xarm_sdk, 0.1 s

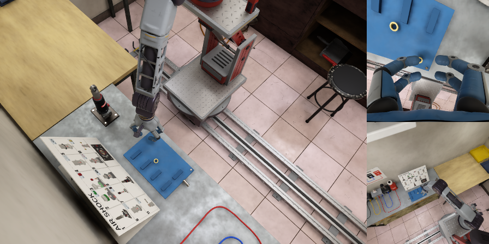R 672 225 862, 10 3 -99, 37 -93 1, 27, tips 18 -22 131, 18 21 131, -18 21 131, -18 -21 131. Base. Camera 917 601 1907, -34 -27 -90, -70 71 6
arm.set_servo_cartesian([671.9, 225.3, 862.4, 179.6, -5.8, 22.0])
arm.set_gripper_position(184)
arm.move_thumb(18.4, -22.1, 130.7)
arm.move_index(18.4, 21.2, 130.7)
arm.move_middle(-18.4, 21.3, 130.8)
arm.move_ring(-18.4, -21.4, 130.9)
base.move(0.0, 0.0, 0.0)

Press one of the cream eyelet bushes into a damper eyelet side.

arm.set_servo_cartesian([675.0, 248.8, 844.6, 179.8, -3.5, 23.8])
arm.set_gripper_position(128)
arm.move_thumb(18.4, -19.4, 129.5)
arm.move_index(18.4, 16.6, 128.7)
arm.move_middle(-18.4, 16.4, 128.9)
arm.move_ring(-18.4, -16.1, 128.9)
